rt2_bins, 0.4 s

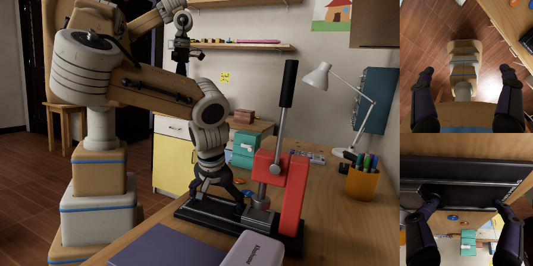R 319 -429 791, 28 35 -89, -78 63 0, 105, tips 0 -61 146, 0 60 147. L 282 -32 1046, 0 0 -100, 0 -100 0, 126, tips 0 75 146, 0 -74 147. Camera 99 -977 1116, 27 93 -24, 96 -26 7

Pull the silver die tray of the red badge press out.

0 116 137 128 129 128 130 62 128 128 128 128 128 128 128 128 128 128 128 128 0 128 128 128 128 128 128
